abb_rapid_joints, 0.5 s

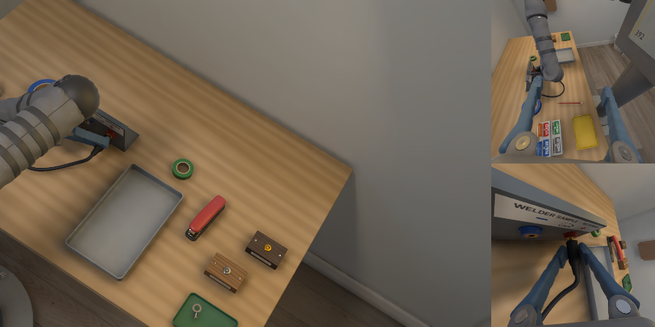R joints 95 15 -142 106 -163 113 58, 532 -281 66, 46 -70 -55, -6 -65 76, 23. L joints 46 45 -25 125 -96 102 -76, 365 87 368, -19 -81 -55, -93 33 -17, 124. Camera -179 -781 1508, 52 7 -85, 43 -88 19
T_ROB_R: MoveAbsJ [95.1,15.1,-142.2,105.5,-162.8,112.7,58.5], vmax, fine, tool0;
T_ROB_R: g_MoveTo 23.3;
T_ROB_L: MoveAbsJ [46.4,45.4,-24.7,125.1,-95.7,101.7,-76.0], vmax, fine, tool0;
T_ROB_L: g_MoveTo 124.0;

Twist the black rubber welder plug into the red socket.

T_ROB_R: MoveAbsJ [95.7,19.1,-140.0,107.3,-163.4,109.4,59.8], vmax, fine, tool0;
T_ROB_R: g_MoveTo 0.0;
T_ROB_L: MoveAbsJ [46.5,45.3,-24.8,125.1,-95.8,101.7,-76.0], vmax, fine, tool0;
